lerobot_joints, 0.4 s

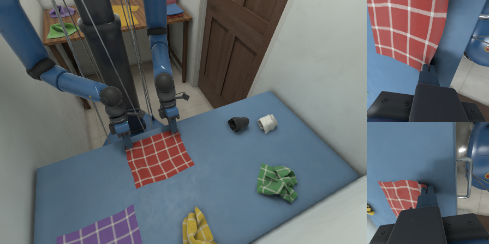R joints -47 -13 106 -16 -76 134, 350 -12 772, 38 2 -92, -92 -6 -38, 2. L joints -10 -29 117 -6 -67 -74, 335 191 773, 38 3 -93, -92 -7 -38, 2. Torso joints 699. Base. Camera 786 62 1444, -57 22 -79, 33 94 2
{"right_j1.pos": -46.9, "right_j2.pos": -13.3, "right_j3.pos": 105.8, "right_j4.pos": -15.6, "right_j5.pos": -76.4, "right_j6.pos": 134.5, "right_grip.pos": 2, "left_j1.pos": -10.2, "left_j2.pos": -28.8, "left_j3.pos": 116.9, "left_j4.pos": -5.8, "left_j5.pos": -66.6, "left_j6.pos": -74.2, "left_grip.pos": 2, "t1.pos": 699.4, "forward.pos": 0.0, "left.pos": 0.0, "turn_left.pos": 0.0}

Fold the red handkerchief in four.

{"right_j1.pos": -46.9, "right_j2.pos": -13.3, "right_j3.pos": 105.9, "right_j4.pos": -15.6, "right_j5.pos": -76.5, "right_j6.pos": 134.5, "right_grip.pos": 15, "left_j1.pos": -10.1, "left_j2.pos": -28.5, "left_j3.pos": 116.8, "left_j4.pos": -5.7, "left_j5.pos": -67.3, "left_j6.pos": -74.5, "left_grip.pos": 15, "t1.pos": 699.4, "forward.pos": 0.0, "left.pos": 0.0, "turn_left.pos": 0.0}
